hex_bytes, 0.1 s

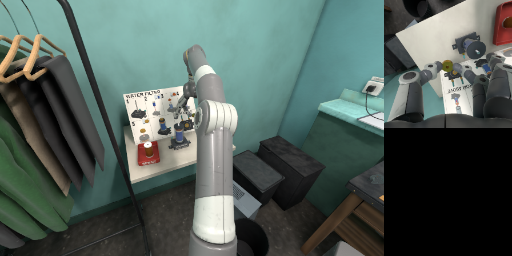R 12 401 752, 0 100 0, -100 0 -1, 23, tips 0 -25 176, 30 95 176, 0 21 178, -30 95 176. Base. Head -41 33. Camera 601, 0 55 83, 100 0 0

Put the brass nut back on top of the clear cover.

81B88C7D37FF7FC725F27800800800800800800800800800800800800800800800800800
